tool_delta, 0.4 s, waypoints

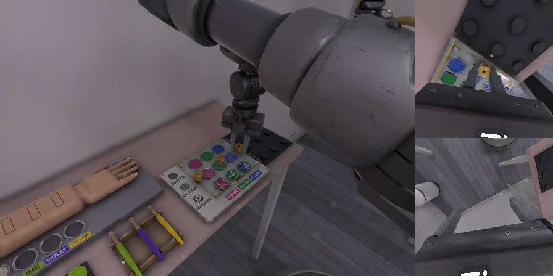R 472 291 784, 0 100 0, -89 0 -45, 110. L 108 484 560, 0 100 0, 92 0 -39, 25. Base. Camera 521, 1 63 78, 100 -2 0

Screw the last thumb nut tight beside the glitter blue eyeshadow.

R500500500 L500501500500501600492 B500500500
